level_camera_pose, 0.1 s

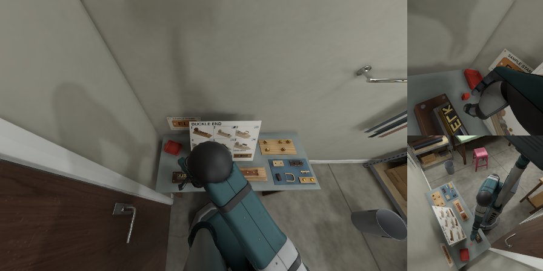R -134 815 245, -24 97 8, -45 -19 87, 13, tips 15 27 124, 15 67 126, 6 44 74. Base. Head 55 60. Camera 904, 0 87 50, 100 0 0
R467704311476597508455481587013t500500500i500500500m500500500 B500500500 E500500

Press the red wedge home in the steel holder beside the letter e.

R465704315489598514437482576014 E499500
